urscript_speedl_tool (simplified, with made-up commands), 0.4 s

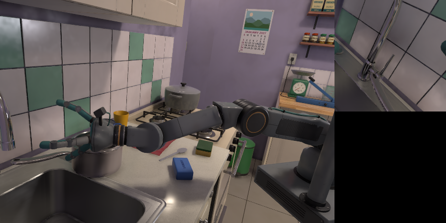R -270 266 571, -99 -2 -14, -14 4 99, 142, tips 0 -82 147, 71 41 147, -101 51 127. Camera 456, 3 30 95, 100 -10 0

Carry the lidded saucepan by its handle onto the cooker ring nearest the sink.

speedl(in_tool([-0.015, -0.043, -0.041, -0.13, -0.20, -0.17]), a=5)
rq_move(0)
set_thumb([0.000, 0.000, 0.000])
set_index([0.000, 0.000, 0.000])
set_middle([0.007, 0.014, 0.001])
